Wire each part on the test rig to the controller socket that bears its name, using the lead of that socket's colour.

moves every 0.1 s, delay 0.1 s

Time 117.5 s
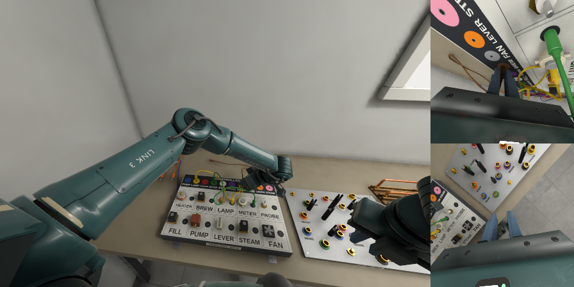C534 R580592285518597519571500430022e628529228 L527623354463582544422498437011e482542322 E520534

L499501500499500500506
hold
L500498500
L500498499500500500500
L502496498
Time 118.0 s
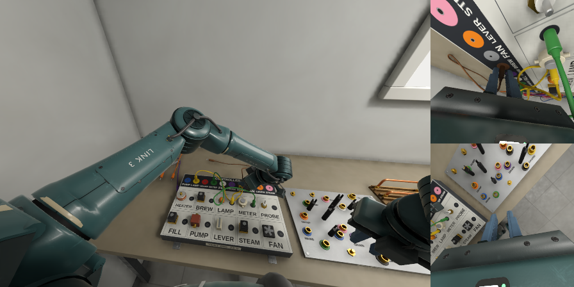C534 R580592285518597519571500430022e627529228 L526623353463582544422498437017e482541322 E520534

L504491496
L506481494
L507470492
L507458492
L505450494500499500537
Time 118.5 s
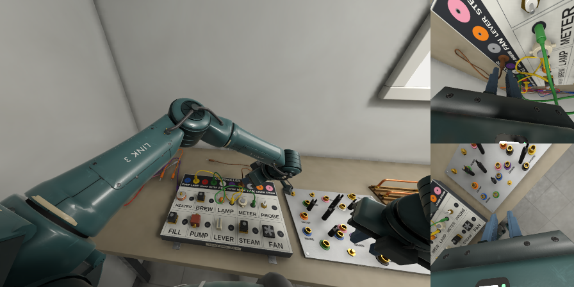C534 R580592285518597519571500430022e627529228 L529615350463582544422498438017e482536321 E520534

L501451500502496497500
L496457507505491492500
L490471515509483485500
L486486522513475479500
L484496526515471476500
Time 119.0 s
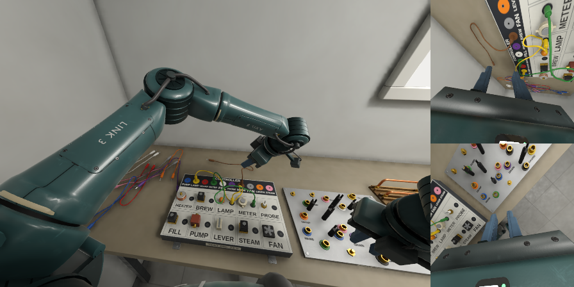C534 R580592285518597519571500430022e627529228 L527591354468583546437517424049e475523322 E520534

L483502527516469475500
L483505528517468474500
L483507528517469473500
L482508529517469473500
L481510529517468473500
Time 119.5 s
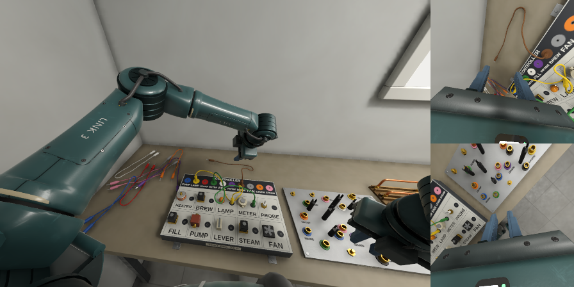C534 R580592285518597519571500430022e627529228 L518593369479581555505557418054e461523326 E520534

L481512528517468473500
L482515528517469474500
L481517528517469474500e491516504
L481519528517468473500
L480520528517468473500
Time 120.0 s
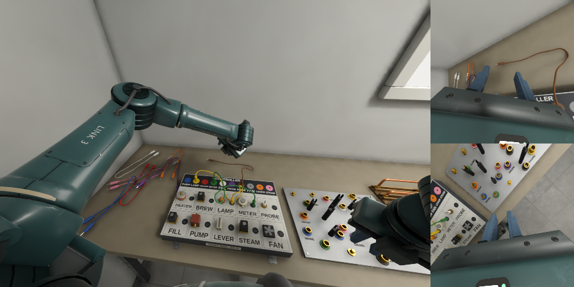C534 R580592285518597519571500430022e627528228 L508600384480571568573556462054e452530329 E520534

L480522527517469473500
L480526527517469473500
L480528526516470474500
L482530521514474479500
L485529515511480484500
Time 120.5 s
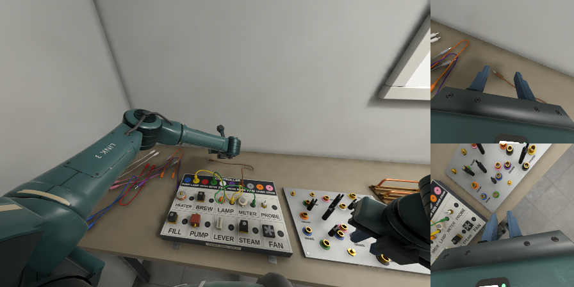C534 R580591285518597519571500430022e627528228 L497614399471561574596514526054e451546331 E520534

L491523507506489490500
L497515502503496496500
L499507500
hold
hold
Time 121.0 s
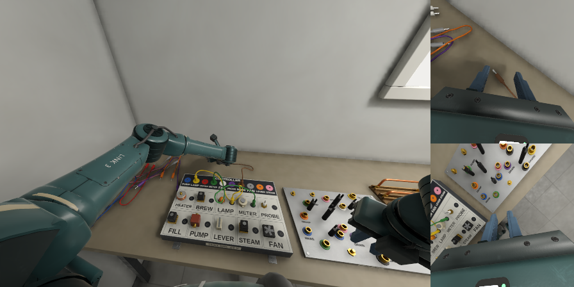C534 R580591285518597519571500430022e627528228 L493623402467558574591500540054e453555330 E520534

hold
L499505502500496500481
L499511504500491500500
L499517505499488500500
L499520505500487500500
L499520502500491500500
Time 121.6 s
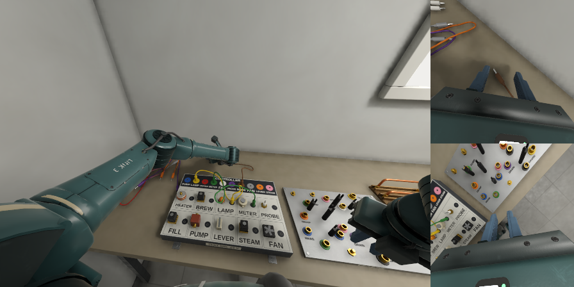C534 R580591285518597519571500430022e627528228 L493626403461559571588500548054e460560328 E520534

L500516500
L500510500
L500506500
L500504500500500500500
hold
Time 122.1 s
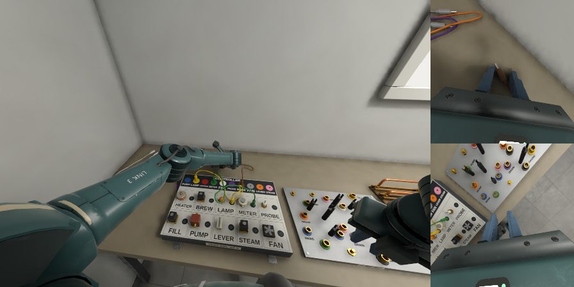C534 R580591285518597519571500430022e627528228 L493634404453559566582500557034e468567324 E520534

hold
L500504500499500500466
hold
hold
hold
hold
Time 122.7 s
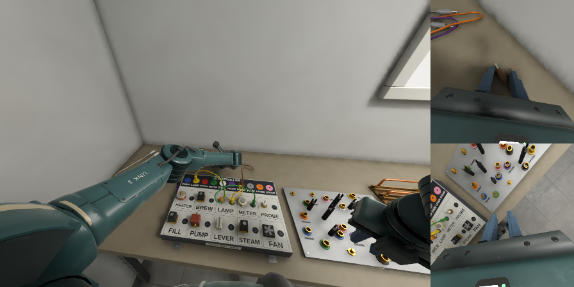C534 R580591285518597519571500430022e627528228 L493634405453558566581500558034e469567324 E520534

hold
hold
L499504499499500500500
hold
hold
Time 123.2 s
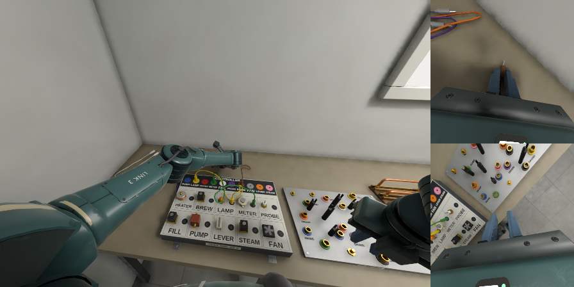C534 R580591285518597519571500430022e627528228 L493634405453558567582500558011e469568324 E520534

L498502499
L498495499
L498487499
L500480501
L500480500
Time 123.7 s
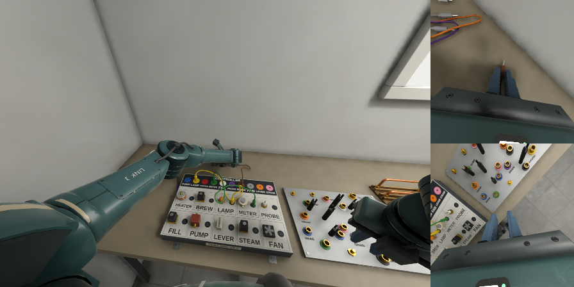C534 R580591285518597518571500430022e627528228 L493632404453559566582500557011e467565325 E520534

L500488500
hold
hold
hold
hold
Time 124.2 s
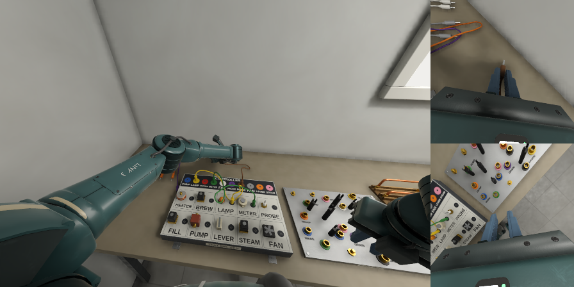C534 R580591285518597519571500430022e627528228 L493626404453559566582500558011e464561326 E520534

L502494497497504503500
L505486493493510506500
L508477487488517510500
L510471481484522515500e482466508
L511468478482526518500
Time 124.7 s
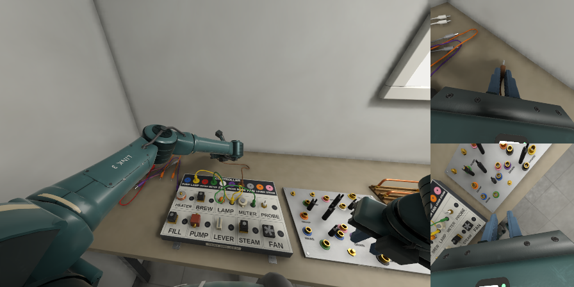C534 R580591285518597519571500430022e627528228 L495619400459562567590517540011e460555329 E520534

L510468476482529519500
L509469474483530520500
L509471473484530521500
L508473472484531521500
L506474471485532521500
